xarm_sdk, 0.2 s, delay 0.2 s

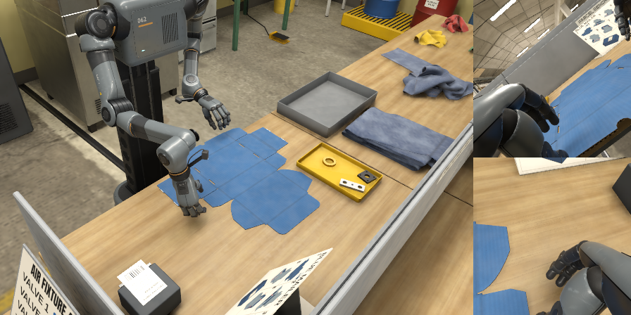R 629 -231 880, -17 57 -80, 67 -53 -52, 48, tips 17 15 123, 26 79 125, 6 79 125, -15 79 121. L 349 94 869, 55 1 -84, -84 -1 -55, 36, tips 17 -21 124, 26 -73 125, 6 -73 125, -15 -73 121. Base. Camera 1296 -775 1804, -52 55 -65, 69 72 5
right.set_servo_cartesian([629.3, -231.0, 879.6, -146.9, -16.7, 40.7])
right.set_gripper_position(422)
right.move_thumb(16.9, 14.7, 123.4)
right.move_index(26.5, 78.9, 124.8)
right.move_middle(5.6, 78.8, 124.9)
right.move_ring(-15.5, 79.3, 121.2)
left.set_servo_cartesian([348.6, 94.5, 868.7, -146.7, 0.5, -89.2])
left.set_gripper_position(318)
left.move_thumb(17.0, -20.6, 123.5)
left.move_index(25.9, -73.0, 124.8)
left.move_middle(5.6, -73.2, 124.6)
left.move_ring(-14.9, -73.3, 121.1)
base.move(0.0, 0.0, 0.0)

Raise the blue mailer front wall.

right.set_servo_cartesian([655.9, -238.5, 880.5, -131.4, -16.1, 10.0])
right.move_thumb(17.0, 14.7, 123.4)
right.move_index(26.5, 79.0, 124.2)
right.move_ring(-15.9, 79.1, 121.2)
left.set_servo_cartesian([328.1, 46.1, 855.2, -129.4, 0.0, -89.8])
left.set_gripper_position(320)
left.move_thumb(17.0, -21.0, 123.5)
left.move_index(26.1, -73.1, 124.8)
left.move_middle(5.6, -73.3, 124.7)
left.move_ring(-15.1, -73.7, 121.1)
base.move(-0.2, 0.0, 0.0)
